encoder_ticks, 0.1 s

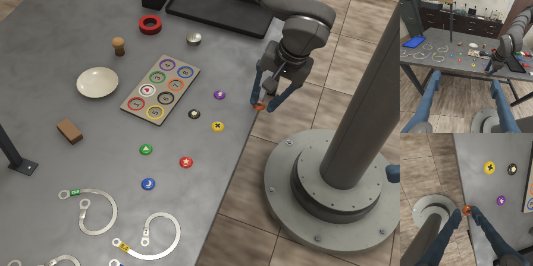R joints 69 29 -104 113 90 -105 95, 399 -115 21, 9 -18 -98, 47 -86 20, 26. L joints 35 83 -59 131 116 -21 140, 430 184 232, 41 -79 -46, -88 -47 1, 124. Camera 920 270 776, -37 -44 -82, -77 63 1
2830,2375,866,3339,3075,852,3134,26,2450,2993,1372,3539,3369,1804,3638,124

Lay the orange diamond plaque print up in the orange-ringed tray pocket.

2867,2251,769,3306,3125,714,3324,26,2450,2993,1372,3539,3371,1804,3636,124
